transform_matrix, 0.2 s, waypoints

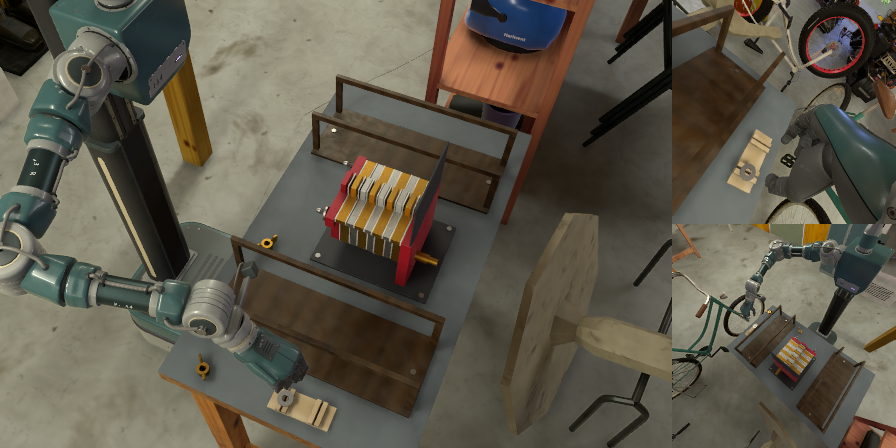R 569 -402 952, 0 1 -100, 100 4 0, 28, tips 15 17 124, 15 76 125, 6 44 74, -10 40 67, -22 39 60. Base. Camera 834 -763 2048, -23 52 -82, 91 41 0
matrix: -0.040 0.999 0.003 0.569 0.999 0.039 0.009 -0.402 0.009 0.003 -1.000 0.952; gripper: 0.028; thumb: 0.015 0.017 0.124; index: 0.015 0.076 0.125; middle: 0.006 0.044 0.074; ring: -0.010 0.040 0.067; little: -0.022 0.039 0.060
base: 0.000 0.000 0.000

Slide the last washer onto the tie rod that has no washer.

matrix: -0.041 0.999 0.005 0.569 0.999 0.041 0.003 -0.402 0.003 0.005 -1.000 0.897; thumb: 0.014 0.017 0.124; ring: -0.010 0.041 0.066
